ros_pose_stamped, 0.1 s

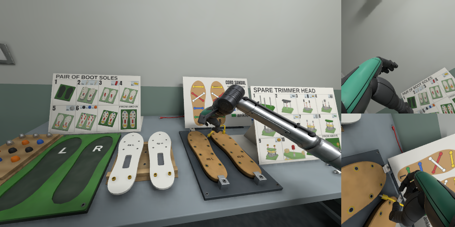R 661 -269 68, 16 -41 -90, 95 33 2, 15, tips 18 26 107, 17 68 108, 7 44 74, -10 40 66, -21 39 60. L 474 236 454, 76 1 -66, -66 0 -76, 96, tips 15 12 123, 21 -106 124, 4 -106 125, -13 -107 122, -28 -104 102. Base. Head -8 6. Camera 235 -13 329, 91 -14 -39, -13 -99 4
right_pose: {position: {x: 0.6611, y: -0.2693, z: 0.0675}, orientation: {x: 0.568, y: 0.792, z: -0.122, w: 0.189}}
right_gripper: {position: 0.0152}
right_thumb: {thumb_x: 0.0175, thumb_y: 0.0256, thumb_z: 0.1065}
right_index: {index_x: 0.0171, index_y: 0.0678, index_z: 0.1079}
right_middle: {middle_x: 0.0066, middle_y: 0.0438, middle_z: 0.0738}
right_ring: {ring_x: -0.0100, ring_y: 0.0400, ring_z: 0.0659}
right_little: {little_x: -0.0211, little_y: 0.0391, little_z: 0.0595}
left_pose: {position: {x: 0.4743, y: 0.2358, z: 0.4536}, orientation: {x: -0.646, y: 0.641, z: -0.292, w: 0.295}}
left_gripper: {position: 0.0960}
left_thumb: {thumb_x: 0.0151, thumb_y: 0.0120, thumb_z: 0.1231}
left_index: {index_x: 0.0211, index_y: -0.1057, index_z: 0.1242}
left_middle: {middle_x: 0.0040, middle_y: -0.1062, middle_z: 0.1253}
left_ring: {ring_x: -0.0125, ring_y: -0.1069, ring_z: 0.1215}
left_little: {little_x: -0.0281, little_y: -0.1044, little_z: 0.1022}
base: {forward: 0.0000, left: 0.0000, turn_left: 0.000}
head: {pan: -0.141, tilt: 0.098}

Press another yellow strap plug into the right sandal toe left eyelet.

right_pose: {position: {x: 0.6608, y: -0.2682, z: 0.0633}, orientation: {x: 0.540, y: 0.796, z: -0.150, w: 0.229}}
right_thumb: {thumb_x: 0.0176, thumb_y: 0.0254, thumb_z: 0.1066}
right_index: {index_x: 0.0170, index_y: 0.0679, index_z: 0.1078}
right_middle: {middle_x: 0.0066, middle_y: 0.0437, middle_z: 0.0735}
right_ring: {ring_x: -0.0101, ring_y: 0.0400, ring_z: 0.0650}
right_little: {little_x: -0.0212, little_y: 0.0392, little_z: 0.0593}
left_pose: {position: {x: 0.4742, y: 0.2356, z: 0.4536}, orientation: {x: -0.645, y: 0.641, z: -0.293, w: 0.294}}
base: {forward: 0.0000, left: 0.0001, turn_left: 0.000}
head: {pan: -0.140, tilt: 0.099}
